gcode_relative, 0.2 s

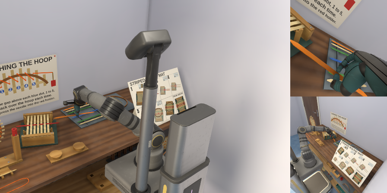R 529 124 87, -1 5 -100, 87 -49 -4, 0, tips 14 29 90, 16 47 91, 5 34 54. Base. Camera -763 869 990, 64 -62 -46, -67 -74 8

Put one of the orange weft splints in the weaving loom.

G91 G1 X1.2 Y2.4 Z-6.1 A0.0 B0.0 C0.0 S0.4
